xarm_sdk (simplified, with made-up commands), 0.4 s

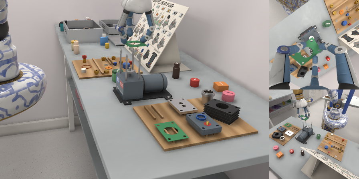R 379 -315 207, 10 24 -97, 99 6 12, 44, tips 0 -33 146, 21 12 144, -26 19 147. Base. Camera -198 -958 406, 62 67 -40, 74 -67 3
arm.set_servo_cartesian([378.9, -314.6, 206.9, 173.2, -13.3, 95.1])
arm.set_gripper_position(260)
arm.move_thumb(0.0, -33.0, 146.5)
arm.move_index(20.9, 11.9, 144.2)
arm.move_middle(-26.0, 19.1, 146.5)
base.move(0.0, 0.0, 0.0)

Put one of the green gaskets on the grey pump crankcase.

arm.set_servo_cartesian([389.4, -327.3, 203.6, 171.7, -14.0, 96.5])
arm.set_gripper_position(171)
arm.move_thumb(0.0, -27.0, 144.8)
arm.move_index(20.3, 11.9, 143.6)
arm.move_middle(-20.1, 11.3, 144.1)
base.move(0.0, -0.1, 0.0)
